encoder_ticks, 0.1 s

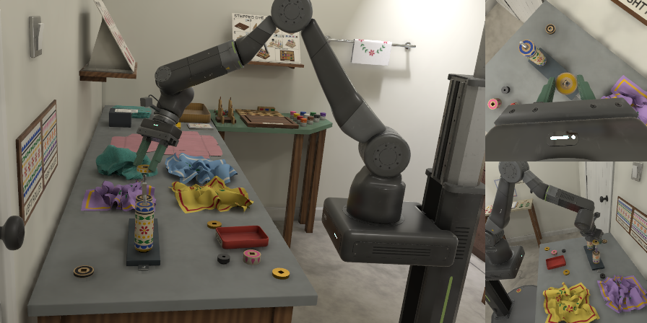R joints 8 47 68 37 54 99, 687 -34 192, 32 44 -84, 81 -59 -1, 43. Torso joints 482. Base. Camera 530 1231 592, -8 -96 -28, -100 6 8
2141,2580,2824,2463,2666,3176,43,482,0,0,2048

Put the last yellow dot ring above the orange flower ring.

2141,2584,2825,2465,2662,3172,33,482,0,0,2048
